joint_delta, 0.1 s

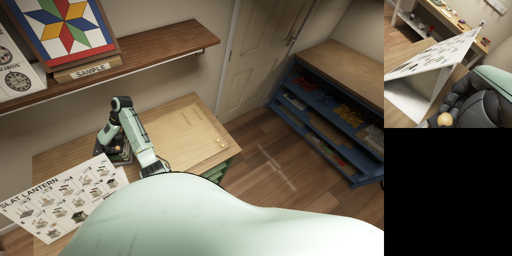R joints -11 29 80 39 -109 -84, 578 220 189, 0 0 -100, -31 95 0, 18, tips 19 37 149, 31 74 150, 9 75 150, -13 48 80. Torso joints 818. Base. Camera 97 -23 936, 52 -18 -83, -33 -95 0

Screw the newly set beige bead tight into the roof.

R506443594479573656484t501505498i499498499m499497498r500500499 B500500500
